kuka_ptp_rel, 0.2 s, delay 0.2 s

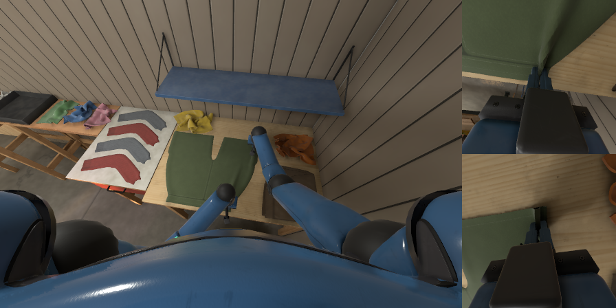R joints -8 30 54 -6 -65 19, 678 -154 18, 34 -6 -94, -15 -99 0, 9. L joints -43 -11 110 0 -99 34, 291 18 16, 0 0 -100, -16 -99 0, 7. Torso joints 705. Base. Head 0 58. Camera 97 -1 836, 53 0 -85, 0 -100 0

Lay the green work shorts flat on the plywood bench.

R: PTP_REL {A1 -0.81, A2 -2.01, A3 5.30, A4 -0.75, A5 -1.42, A6 0.73}
R: GRIP(5.8)
L: PTP_REL {A1 0.75, A2 -1.35, A3 2.88, A4 0.39, A5 -0.21, A6 -0.71}
L: GRIP(7.4)
